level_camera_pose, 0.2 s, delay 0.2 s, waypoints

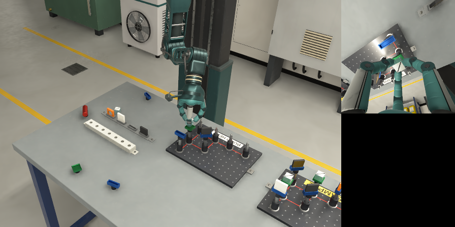R 91 788 1048, -1 100 0, 17 0 98, 25, tips 0 -20 152, 18 10 152, -18 11 152. Base. Camera 1768, 1 59 81, 100 -2 0
R523697512499600500517500598025t500500500i500500500m500500500 B500500500

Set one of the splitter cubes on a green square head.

R524698513500600501517499599010t500506497i493496497m507494497 B499500500
